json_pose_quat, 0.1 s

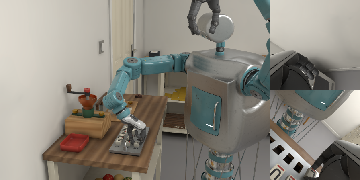R 470 -54 887, 1 -1 -100, -77 64 -1, 9, tips 16 30 124, 16 64 125, 6 45 63. L 451 300 1406, 0 0 -100, -100 0 0, 45, tips 15 -17 124, 21 -77 125, 4 -77 125. Base. Camera 985 899 1471, -45 -84 -30, -89 47 1
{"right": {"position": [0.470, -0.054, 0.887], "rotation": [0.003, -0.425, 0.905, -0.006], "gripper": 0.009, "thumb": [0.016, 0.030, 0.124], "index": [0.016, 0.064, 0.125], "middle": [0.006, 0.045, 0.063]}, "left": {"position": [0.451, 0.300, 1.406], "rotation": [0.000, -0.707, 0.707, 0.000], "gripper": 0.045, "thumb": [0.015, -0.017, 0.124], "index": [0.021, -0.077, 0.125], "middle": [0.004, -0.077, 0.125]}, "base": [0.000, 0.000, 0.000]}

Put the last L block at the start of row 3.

{"right": {"position": [0.470, -0.054, 0.885], "gripper": 0.000, "thumb": [0.016, 0.033, 0.123], "index": [0.016, 0.061, 0.124]}, "left": {"index": [0.021, -0.076, 0.125]}}
